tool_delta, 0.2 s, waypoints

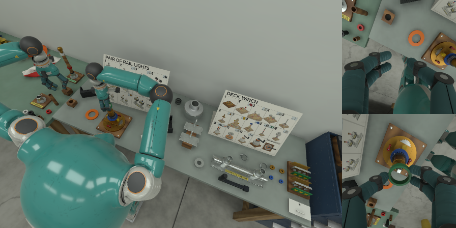R -272 750 546, 0 100 2, 14 2 -99, 35, tips 0 -26 145, 12 25 146, -12 26 147. L -512 692 600, 0 100 1, 100 0 7, 26, tips 0 22 145, 12 -21 147, -12 -21 147. Base. Camera 954, 7 83 56, 100 -9 0

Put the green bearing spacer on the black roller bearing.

R502499504502497500485t500504499i500498500m500498499 L500501500499500499499t500500500i500500500m500500500 B500500500
